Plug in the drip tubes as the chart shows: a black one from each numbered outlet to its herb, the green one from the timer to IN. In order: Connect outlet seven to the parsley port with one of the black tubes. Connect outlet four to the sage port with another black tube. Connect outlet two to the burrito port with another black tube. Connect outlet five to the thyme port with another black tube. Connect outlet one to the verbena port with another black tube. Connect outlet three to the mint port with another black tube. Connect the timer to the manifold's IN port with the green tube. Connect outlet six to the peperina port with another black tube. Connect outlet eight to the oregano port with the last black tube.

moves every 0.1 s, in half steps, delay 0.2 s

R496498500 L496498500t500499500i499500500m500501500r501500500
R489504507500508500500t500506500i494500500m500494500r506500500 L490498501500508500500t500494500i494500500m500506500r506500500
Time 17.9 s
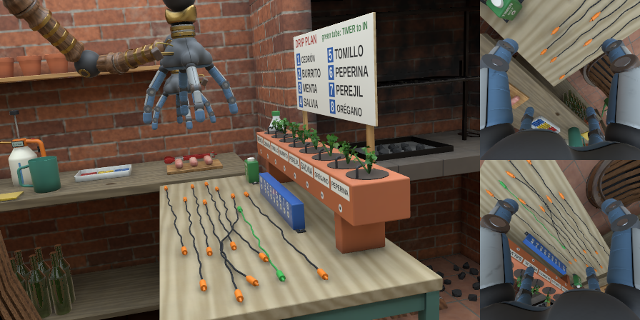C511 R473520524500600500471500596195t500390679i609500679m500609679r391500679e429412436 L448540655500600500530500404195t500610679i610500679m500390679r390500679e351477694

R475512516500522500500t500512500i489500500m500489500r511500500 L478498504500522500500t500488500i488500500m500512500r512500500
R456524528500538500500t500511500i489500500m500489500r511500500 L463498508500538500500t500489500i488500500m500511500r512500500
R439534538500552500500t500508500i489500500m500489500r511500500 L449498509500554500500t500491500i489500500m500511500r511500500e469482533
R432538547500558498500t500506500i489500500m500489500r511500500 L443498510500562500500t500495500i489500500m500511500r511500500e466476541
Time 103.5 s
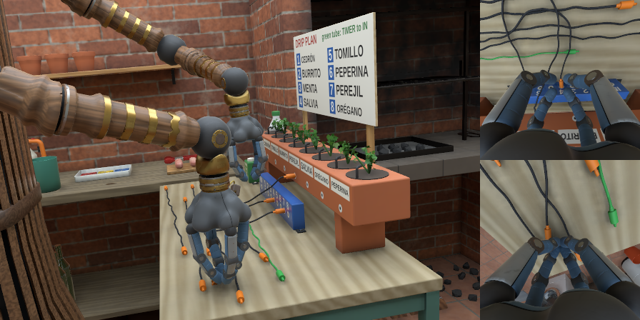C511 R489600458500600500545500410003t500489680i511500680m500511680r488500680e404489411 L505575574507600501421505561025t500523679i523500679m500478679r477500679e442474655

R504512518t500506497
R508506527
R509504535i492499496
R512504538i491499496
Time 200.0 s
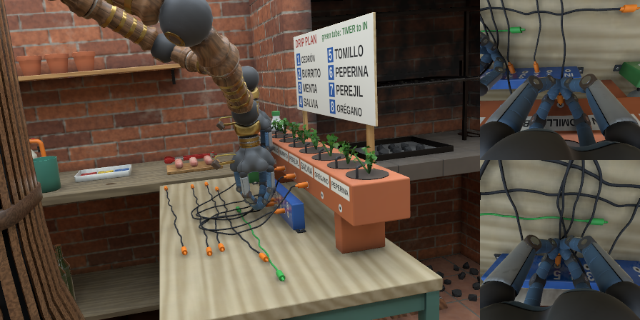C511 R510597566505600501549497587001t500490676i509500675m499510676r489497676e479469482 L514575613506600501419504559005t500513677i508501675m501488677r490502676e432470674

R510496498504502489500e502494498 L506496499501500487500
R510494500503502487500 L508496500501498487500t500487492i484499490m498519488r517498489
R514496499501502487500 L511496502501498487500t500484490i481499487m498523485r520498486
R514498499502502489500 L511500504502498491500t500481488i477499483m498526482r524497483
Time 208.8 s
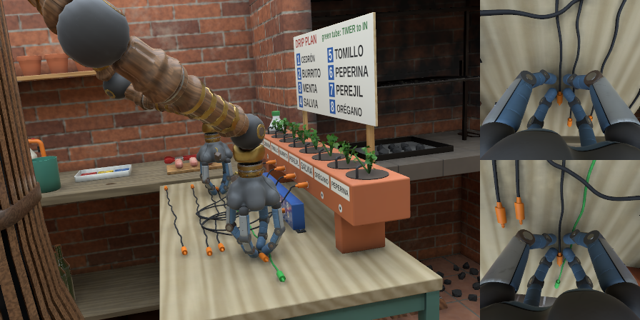C511 R507603497500600500592500461025t500477679i523500678m500522678r478500679e449478429 L474602638501600500444500417025t500522678i523500679m500477679r477500679e383500677

Rt500502500i498500500m500498500r502500500 Lt500498500i497500500m500502500r502500500
R498506498t500505500i495501500m500496500r505500500 Lt500496500i495500500m500505500r504500500
Lr504500500
Rt500505500i495500500m500496500r505500500 Lt500496500i495500500m500505500r504500500
Rt500505500i495500500m500496500r505500500 Lt500496500i495500500m500505500r504500500
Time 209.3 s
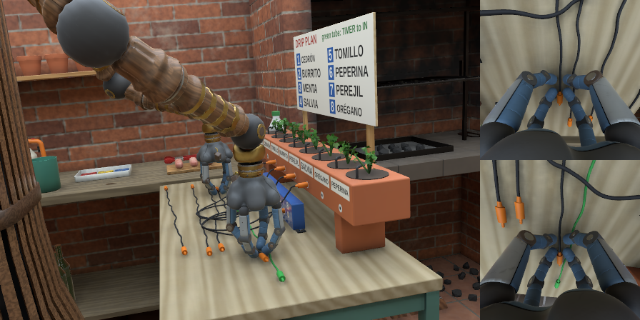C511 R507602497500600500592500461020t500480679i520500679m500520679r480500679e449478429 L474603638501600500444500417020t500520678i520500679m500480679r480500679e383500677

Rm500496500 Lr504500500
Rt500502499i497500498m500497498r503500498 Lt500499500i498500499m500502499r502500499
Rt500506497i491500495m500491495r509500495 Lt500496498i493500496m500507496r507500496
Rt500509495i486500492m500486492r514500492 Lt500492496i488500493m500512493r512500493
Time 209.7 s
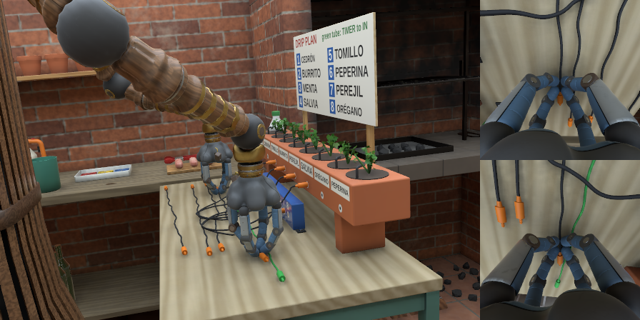C511 R507602497500600500592500461011t500485679i515500679m500516679r485500679e449478429 L475603638501600500444501417010t500515678i515500679m500485679r484500678e383500677

Rm500486493r514500493 Lt500492496i487500493m500514493r513500493
hold
Lt500493496m500512493
Rr512501493
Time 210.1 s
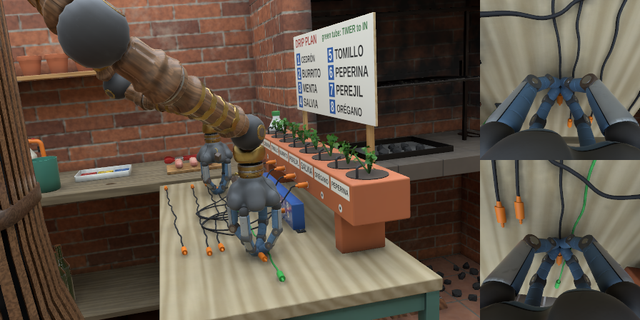C511 R507603497500600500592500461005t500488677i512499677m501513677r488499677e449478429 L474603638500600500444500417006t500513677i512501677m500488677r486500677e383501677

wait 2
R498498500t500513492i479501487m499479487r521501486 L498500502t500486492i480499487m500521486r521500487
R498492500t500522484i468501475m499468475r533501474 L498494502t500477484i468499475m500533474r533500475
R496476501t500523483i466501473m499466473r535502472 L496478501t500476483i466499473m499535472r535499473
R492458502t500523483i466500473 L492458500t500481487i473499480m499528479r528499480
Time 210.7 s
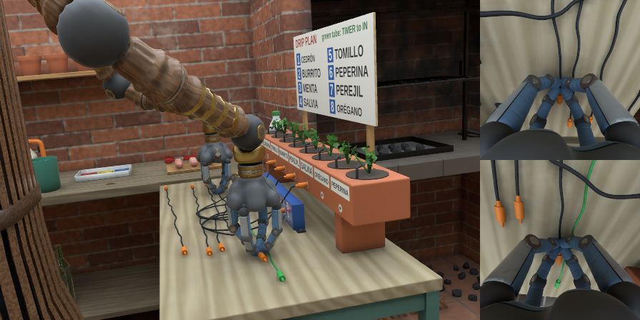C511 R507603497500600499592500461003t500489677i511499677m501511677r489498677e449478428 L474603638500600500444500417005t500513677i511501676m501488677r488501677e382501677

R482438500 L483440497t500486491i482498487m498520487r518498488e490484522
R467426501500498500500e497464464 L470428494500502500500t500487492i483498489m497518489r516498490e483480528
R445428499502496500500e487464458 L451426492500506500500t500484490i479498485m497521485r520498486e470480531
R420434500500494500500i467500473 L432434486498506502500t500482488i475498482m497525482r524498483e457482529
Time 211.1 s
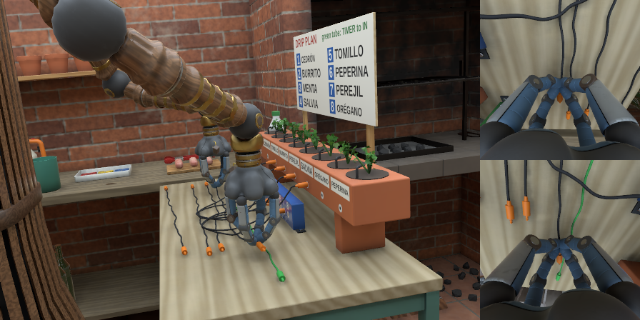C511 R505592497500600500592499461001t500490676i509500676m501511676r490498676e448472422 L472593638501600500444501417003t500513677i510502676m503490676r490502675e378498682

R402440500500492500500 L417442483500508502500t500479486i472498479m497529479r527498480e449482529
R389446499500492502500 L406448481500508502500t500477484i469498475m497532475r530498476e443480528
R383450498500492502500 L402450482500508502500t500476483i467498474m497533474r532498475e443476528
R386452504498490500500 L406450481500510502500
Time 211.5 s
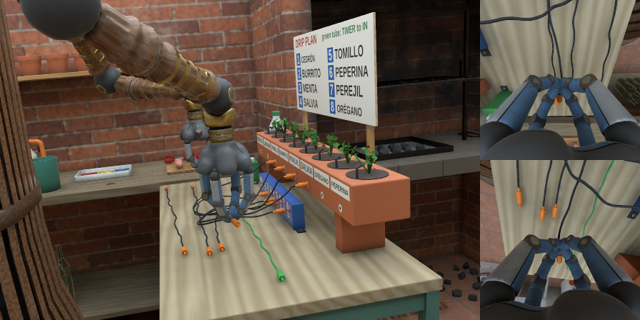C511 R487578497502600500594498465001t500490676i509500676m501511676r490498676e440466410 L457578634502600500440502420003t500513677i510502676m503490676r490502675e365493689

R404450520498486500500 L425450483500516502500
R427448544500480500500 L448448488500524502500
R458446572500470500500 L478446492500534500500
R481444594500462500500e586492558 L501444494500542498500
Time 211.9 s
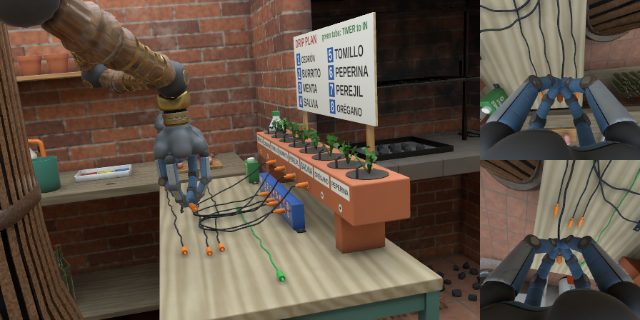C511 R464567500503600500597497474001t500490676i509500676m501511676r490498676e435463405 L439567630503600501432503427003t500513677i509502676m503490676r491502675e356486695

R489442604500460498500e597492572 L512442498500544498500
R491440604502460498500e590494579 L512442498502544498500
R491444604502460498500e585494584 L510442498502544498500
R493450602503460495500e580492589 L514444497499544496500r531498475
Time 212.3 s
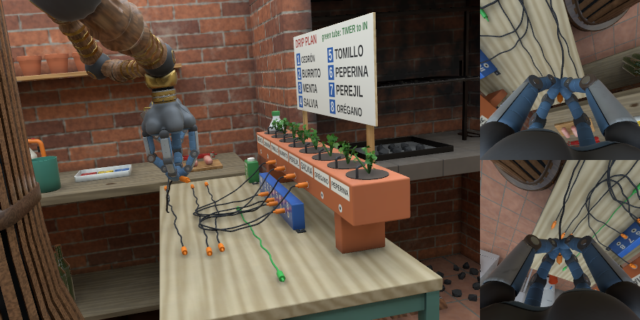C511 R460554520505600502600495502001t500490676i509500676m501511676r490498676e454461420 L440554629505600500413505451003t500513677i509502676m503490676r491502675e363476703

R503466604503460495500 L525454501499542496500
R518484605504458497500m499466473 L537464502499542496500
R527494607504458497500 L546470505497544496500
R531498606505460497500e551488596 L548474506497544496500
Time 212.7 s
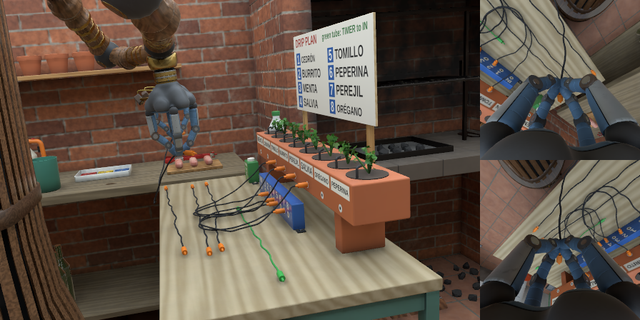C511 R461545543506600504594493533001t500490676i509500676m501511676r490498676e471460441 L444543629508600499402507483003t500513677i509502676m503490676r491502675e372465709

R531500606505460497500e545484595 L548474506497544496500
R530500604505460497500e538484592 L548472506497544495500
R530498604506460499500e532486591 L548470506497542495500
R531502600506462499500e526486584 L548476506497542496500
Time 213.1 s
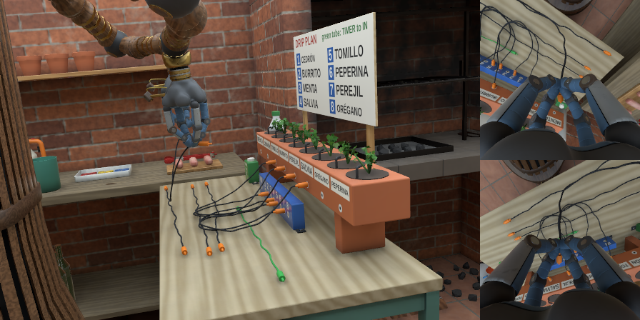C511 R468545568506599508579490560002t500490676i509500676m501511676r490498676e481457463 L456538631509599494402509517003t500513677i509502676m503490676r491502675e381455712

R536522584505468497500e515496570 L557498506497536496500
R540548565505476497500e502514557 L563524509497526496500
R542578544506484499500e493528542 L572550511500516498500
R545598527504490499500e485540536 L576570511500510498500
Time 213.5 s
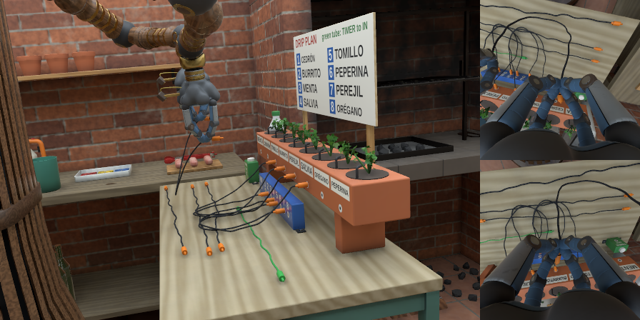C511 R475548589504599512560488579002t500490676i509500676m500511676r490498676e485456481 L468536633508599489411512544003t500513677i509502676m502490676r491502675e389450712

R545606521504492499500e481546535 L578580510500508498500
R543606520504494497500e478546539 L576582513500508498500
R543604518504494497500e477546544 L572582513502506498500
R542598516504496497500e475544546 L566580513501506496500
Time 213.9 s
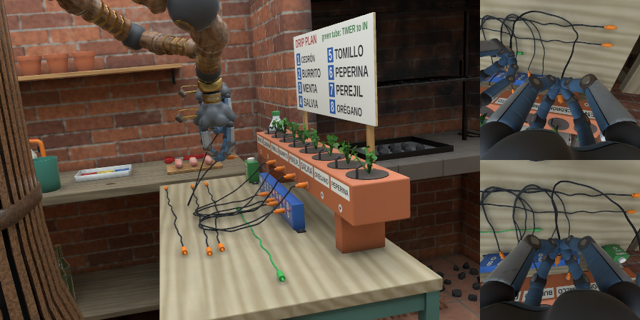C511 R485570597502599514553488584002t500490676i509500676m500511676r490498676e481465491 L485552636507599487416513552003t500513677i509502676m502490676r491502675e401456705

R541586510502498498500e476538542 L553572509
R535568503e479532535 L538562506
R526546499e485522524 L523544501
R518526496 L512524499
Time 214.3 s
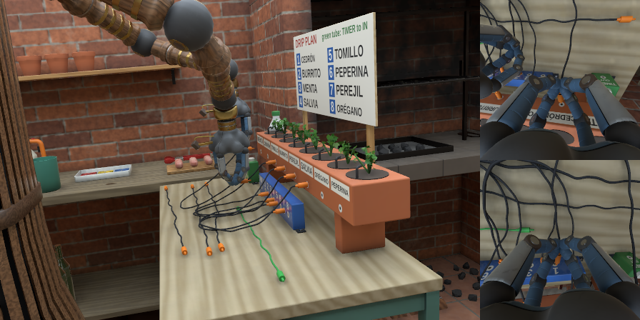C511 R493590602501599514550487586002t500490676i509500676m500511676r490498676e476473500 L499569639507599487418513555003t500513677i509502676m502490676r491502675e410464697

R507510494 L504508499
R501502494 Lt500480486i474498480m498528480r525498481
R501500496502500498500 L498498498t500486491i481498487m498520487r517498488
R499500496 Lt500490494i487498492m498514492r512498493
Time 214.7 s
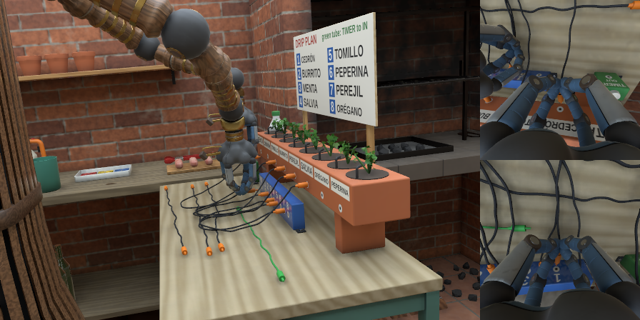C511 R497595602502599515550486585002t500490676i509500676m500511676r490498676e475475502 L502574639508599487418514555003t500513677i509502676m502490676r491502675e411465695

hold
Lm498515491
Lr513498492
L497498496
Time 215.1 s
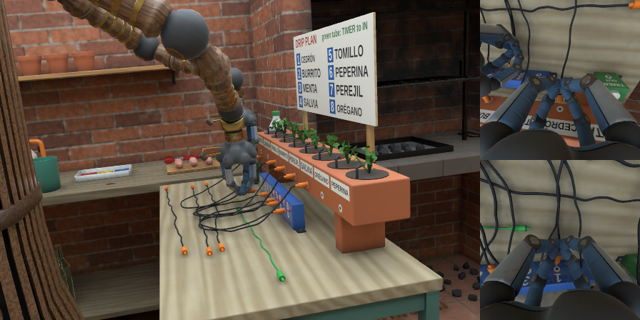C511 R497595602503599515550486585002t500490676i509500676m500511676r490498676e475475501 L502574639508599487418514555004t500513677i509501676m502489677r490502676e411466695

R499498496 L499496494
hold
hold
L498498498
